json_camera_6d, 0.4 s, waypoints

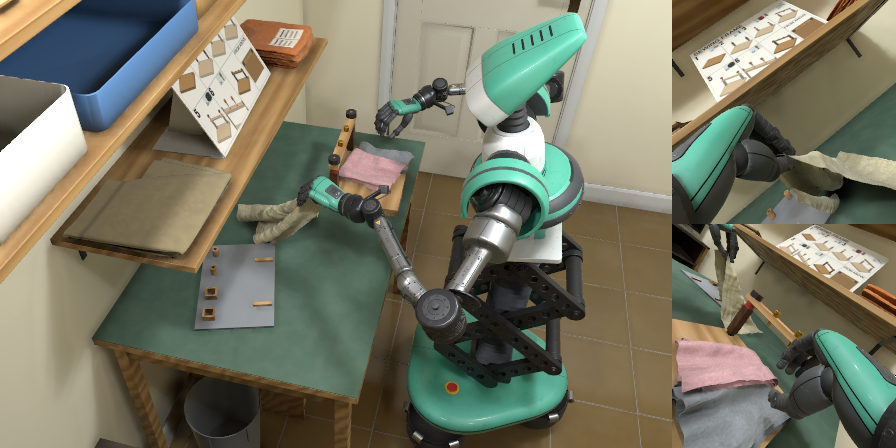R 163 -288 2042, -52 78 36, -73 -18 -66, 29, tips 15 25 124, 21 69 125, 4 69 125, -12 70 122, -27 71 109. L -75 -70 1694, -59 25 77, 57 80 18, 0, tips 14 -38 125, 20 -51 126, 4 -47 126, -13 -47 122, -28 -49 109. Base. Camera 1286, 0 -74 -67
{"right": {"position": [0.163, -0.288, 2.042], "rotation": [0.447, 0.603, -0.661, -0.728, -0.184, -0.661], "gripper": 0.029, "thumb": [0.015, 0.025, 0.124], "index": [0.021, 0.069, 0.125], "middle": [0.004, 0.069, 0.125], "ring": [-0.012, 0.070, 0.122], "little": [-0.027, 0.071, 0.109]}, "left": {"position": [-0.075, -0.070, 1.694], "rotation": [0.571, -0.543, 0.616, 0.568, 0.803, 0.182], "gripper": 0.000, "thumb": [0.014, -0.038, 0.125], "index": [0.020, -0.051, 0.126], "middle": [0.004, -0.047, 0.126], "ring": [-0.013, -0.047, 0.122], "little": [-0.028, -0.049, 0.109]}, "base": [0.000, 0.000, 0.000]}

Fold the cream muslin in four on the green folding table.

{"right": {"position": [0.163, -0.288, 2.041], "rotation": [0.447, 0.602, -0.661, -0.727, -0.186, -0.661], "gripper": 0.029, "thumb": [0.015, 0.024, 0.124], "index": [0.021, 0.069, 0.125], "middle": [0.004, 0.070, 0.125], "ring": [-0.012, 0.070, 0.122], "little": [-0.027, 0.071, 0.109]}, "left": {"position": [-0.064, -0.051, 1.664], "rotation": [0.572, -0.541, 0.617, 0.564, 0.805, 0.184], "gripper": 0.000, "thumb": [0.018, -0.062, 0.116], "index": [0.020, -0.037, 0.121], "middle": [0.005, -0.042, 0.123], "ring": [-0.013, -0.048, 0.122], "little": [-0.028, -0.049, 0.109]}, "base": [0.000, 0.000, 0.000]}
